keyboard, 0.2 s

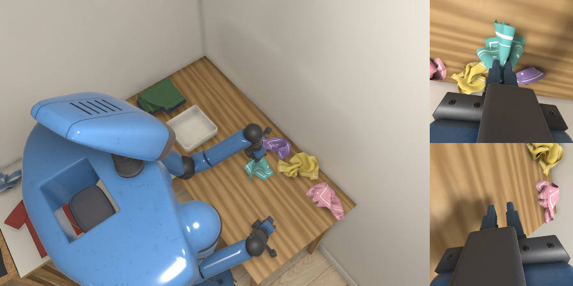R 152 1486 515, 32 70 65, 68 -64 36, 20. L 117 1421 785, 10 99 4, -57 3 82, 9. Base. Camera 2378, -4 85 52, 100 5 0

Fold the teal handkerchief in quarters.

L> a8 r6 w14 q4 l1 x4
